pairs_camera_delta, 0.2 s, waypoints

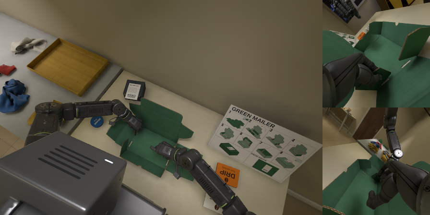R -13 222 878, -25 32 91, -84 -55 -3, 32, tips 13 9 91, 13 70 92, 5 37 62, -8 34 56, -18 33 50. L -143 130 1040, 0 46 89, -88 -43 22, 0, tips 14 -34 103, 18 -44 106, 3 -43 105, -11 -42 101, -23 -40 91. Base. Camera 1036, 1 -46 -89

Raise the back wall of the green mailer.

R: position x=+0 y=+0 z=+0 grip=-5 thumb thumb_x=+39 thumb_y=+32 thumb_z=-3 index index_x=+3 index_y=+30 index_z=+2 middle middle_x=-1 middle_y=+27 middle_z=+35 ring ring_x=-1 ring_y=+11 ring_z=+27 little little_x=-1 little_y=+4 little_z=+14 | L: position x=+0 y=+2 z=+2 rotation rx=-0.3 ry=-0.1 rz=+0.1 thumb thumb_x=+4 thumb_y=-24 thumb_z=-13 index index_x=-2 index_y=+19 index_z=-10 middle middle_x=+1 middle_y=+4 middle_z=-2 ring ring_x=+0 ring_y=+1 ring_z=+0 little little_x=-2 little_y=+1 little_z=+0 | base forward=+0 left=+0 turn_left=+0.0
